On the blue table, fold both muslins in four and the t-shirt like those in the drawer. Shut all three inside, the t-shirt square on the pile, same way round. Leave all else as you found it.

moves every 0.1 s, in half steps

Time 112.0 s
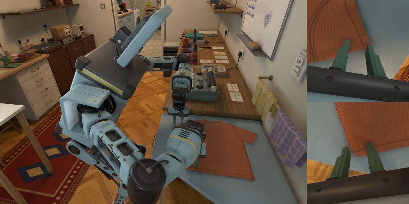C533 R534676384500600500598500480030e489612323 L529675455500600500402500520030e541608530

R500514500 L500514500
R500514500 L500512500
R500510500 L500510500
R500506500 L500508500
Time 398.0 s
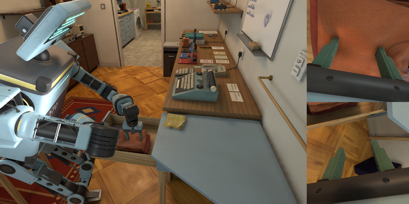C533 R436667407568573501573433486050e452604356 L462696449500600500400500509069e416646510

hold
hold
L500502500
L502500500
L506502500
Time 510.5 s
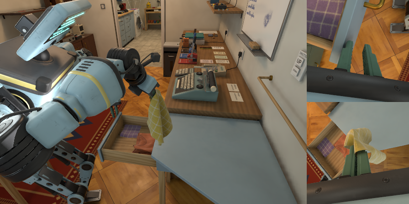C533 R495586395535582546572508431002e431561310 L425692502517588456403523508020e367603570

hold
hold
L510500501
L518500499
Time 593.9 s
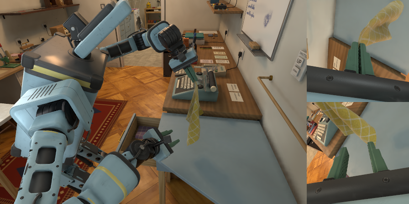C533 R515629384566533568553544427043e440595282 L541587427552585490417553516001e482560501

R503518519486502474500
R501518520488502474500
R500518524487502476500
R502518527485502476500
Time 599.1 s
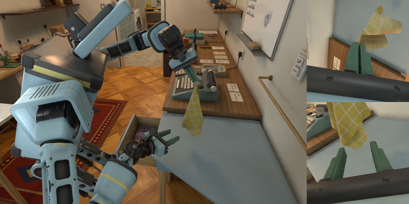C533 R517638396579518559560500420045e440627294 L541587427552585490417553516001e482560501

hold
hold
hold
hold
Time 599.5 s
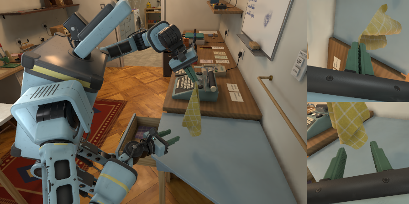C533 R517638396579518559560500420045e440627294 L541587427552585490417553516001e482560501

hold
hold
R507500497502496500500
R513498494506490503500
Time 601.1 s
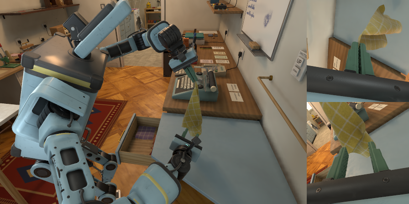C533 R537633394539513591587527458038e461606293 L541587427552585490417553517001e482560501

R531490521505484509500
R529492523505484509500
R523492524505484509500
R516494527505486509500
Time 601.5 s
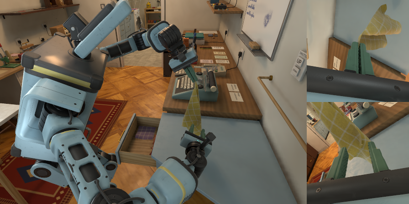C533 R543631399526511596589535471038e470606299 L541587427552585490417553516001e482560501

R514498528503492505500
R512500530500498500494
R509504532500500500500
R505504533
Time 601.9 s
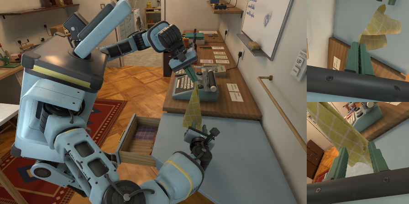C533 R546631406522510597590537475038e476607305 L541587427552585490417553517001e482560501

R504504527
R503504521
hold
R499500504
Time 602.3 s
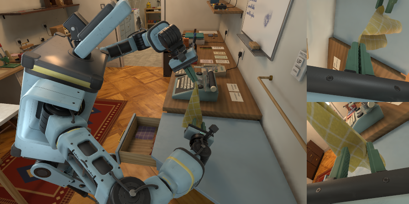C533 R546632411523510597589537475032e478609307 L541587427552585490417553516001e482560501

hold
R500500500
hold
hold
hold
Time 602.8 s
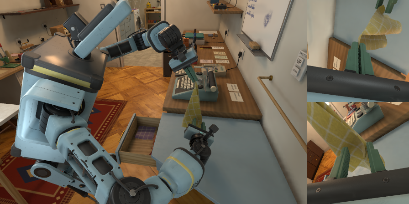C533 R546632411523510597589537475032e478609307 L541587427552585490417553516001e482560501

hold
hold
hold
hold
R502500500500500500492
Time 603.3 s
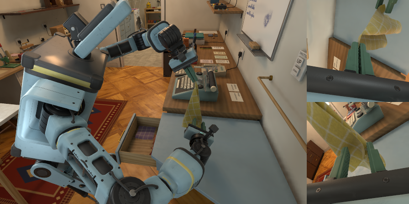C533 R546632411523510597589537475031e478609307 L541587427552585490417553516001e482560501

R502500500500500500484
R502500500
R502502498500500500493
hold
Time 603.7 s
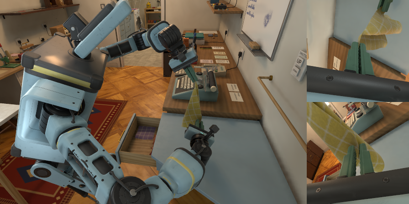C533 R547632411523510597589537475009e478609307 L541587427552585490417553516001e482560501

hold
R500500500500500500491
hold
hold
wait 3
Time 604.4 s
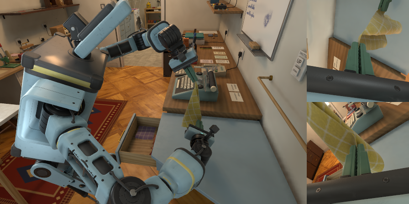C533 R547632411523510597589537475002e478609307 L541587427552585490417553516001e482560501

R502500500498504500500
R502500500494510501500 L500498500
R500500498492514501500 L500498500500502502500
R498500498490518500500
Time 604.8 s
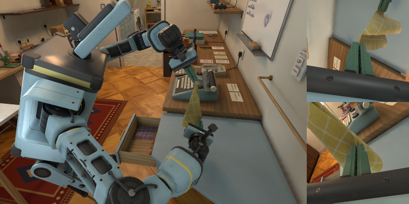C533 R547632410529514595587537468002e477607306 L541587427552585489417553517001e482560501

R498500498488520500500 L500500502499502504500
R498498498486522500500
R497496495486522500500 L502500502500504502500
R493494495486522500500 L502500502500504502500
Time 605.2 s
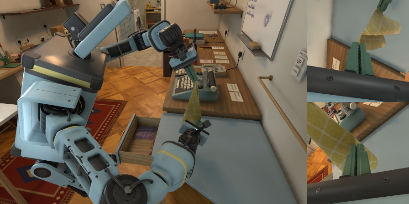C533 R546632410544523587581533451002e477600303 L541587428550586488416551518001e482560501

R491494495486522502500 L499498504499502504500
R491494495488524502500 L499498504499502504500
R491492495488524500500 L499500504500502502500
R489492494486522500500 L499502504500504502500
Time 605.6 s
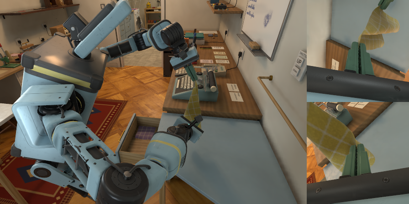C533 R544630408558531575570528434002e478588302 L541587428548587487415549519001e482561501

R489492492486522502500e514446514 L499500504499504504500
R489490492486522502500 L499500506499502504500
R485490492486518502500 L499500506499504504500
R483490491485512506500 L499502506499506506500
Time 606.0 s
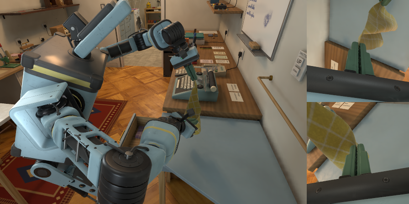C533 R541628406568540562559521422002e480578305 L541587429545588485414547522001e482561502

R479486491486500510500 L497502506499506508500
R474486486486490514500 L497504508499508510500
R470482481485486516500e475446488 L495506509499510510500
R467478479485484518500e470442487 L494506511499510510500
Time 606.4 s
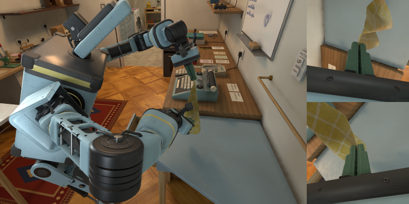C533 R536625403561552559560518422002e477567304 L540588431538591482413541527001e482563504

R464480481487484518500e470432496 L492508511498510512500
R464480481487484516500e471426504 L493508509498510512500
R466484485488486514500e474426512 L493512509499508510500
R468486487488488514500e478442513 L491514507499508510500
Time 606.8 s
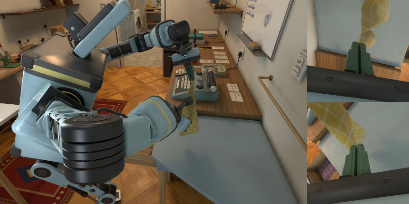C533 R529621399548563560567518428002e471552304 L539589433530593478412535532001e482565505

R468488487488488514500e479464503 L489516506499510510500
R464486486488486514500e479484493 L487518508498510512500
R458488486485486516500e482504483 L483526508498510512500
R455488489485484516500e487520478 L481530507498510512500
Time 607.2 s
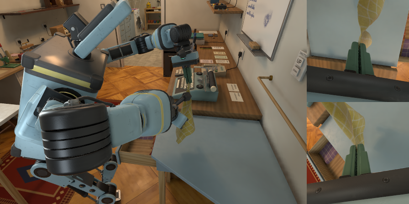C533 R519618396533575557572520433002e466548302 L535594435519595475412528539001e482568507

R453490491487484516500e493524481 L479530505498512512500
R451492493487484516500e496522485 L477536503498512514500
R449490492485484516500e499518492 L475536502498510514500
R449492492485484518500e503516494 L471540502500512514500
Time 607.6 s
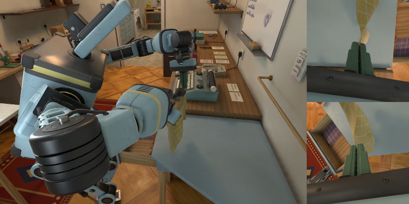C533 R508615394516584552577522440002e465553299 L530602436507596473413520546001e482574509

R448492494487486516500e506512501 L471540502498512512500
R452492497488486514500e508510501 L471542502498510512500
R458494498490488513500e508510501 L473538502499508510500
R466496499492490511500e508506503 L480530501499508508500
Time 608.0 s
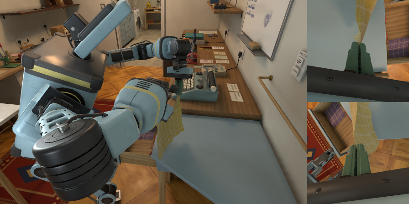C533 R497614393501589545580526446002e466555298 L524611436497596471416513552001e482579512

R478498499495494507500e506504503 L486520500499506506500
R490500499
hold
hold
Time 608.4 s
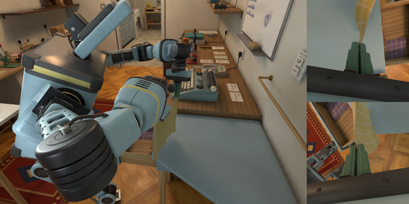C533 R494613393497590543581528448002e466556299 L522613436494596471417511554001e482581512

hold
L500500500
hold
R502500502
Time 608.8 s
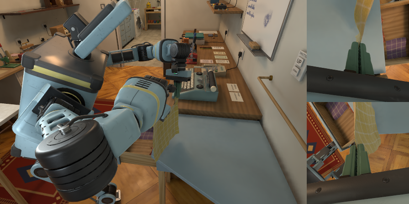C533 R494613393497590543580528448002e466556299 L522613436494596471417511554001e482581512

hold
hold
hold
hold
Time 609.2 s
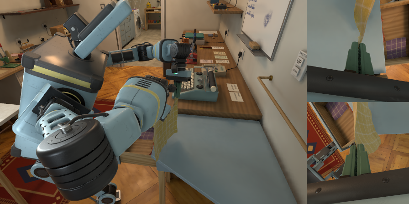C533 R495613393497590543580528448002e467555299 L522613436494596471417511554001e482581512

hold
hold
hold
hold
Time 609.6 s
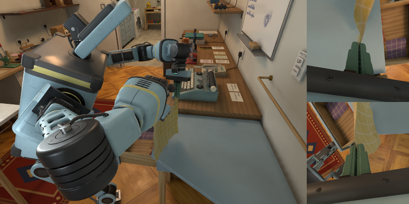C533 R495613393497590543580528448002e467555299 L522613436494596471417511554001e482581512

hold
hold
hold
hold
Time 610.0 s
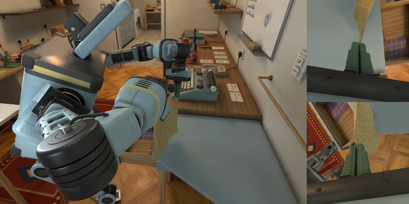C533 R495613393497590543580528448002e467555299 L522613436494596471417511554001e482581512

hold
hold
hold
hold
hold
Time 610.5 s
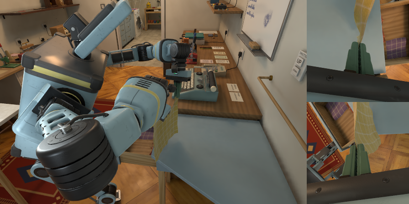C533 R495613393497590543580528448002e467555299 L522613436494596471417511554001e482581512

hold
R493504503500500502500 L493504505502500502500
R487510508501500504500e508514499 L487508508501500504500
R484514512505500507500e510526498 L484514512503500505500
R484520510505500507500e510530498 L484520512505500507500
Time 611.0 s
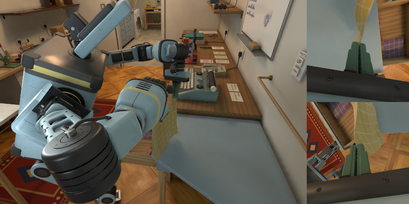C533 R492615395495589545579531448002e468558299 L520615438492596473417509554001e482582514

R487524506505498507500e509532495 L487524508505500509500
R493526503505498507500e507528495 L493526503505500507500
R502528498 L502528498505500507500
R509528493 L509528493
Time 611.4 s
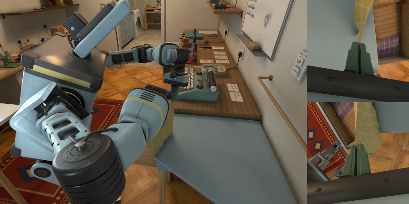C533 R491621396491588547579536449002e470564298 L519621439486596476416502555001e482584513

R516522490498500498500 L516522488
R520514487497500495500 L522516487498500498500
R525510483495500493500 L527512484
R529510482495500493500 L527510482499500496500
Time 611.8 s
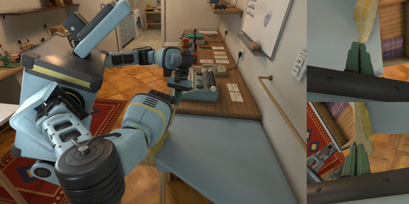C533 R495625393493589545580532449002e470566297 L523625436486596475416502555001e483586508

R529510482495500493500 L527510482499500496500
R527512484495500493500 L527512484497500495500
R525514483495500491500 L524514485497500495500
R522516485495500491500 L522516485497500493500
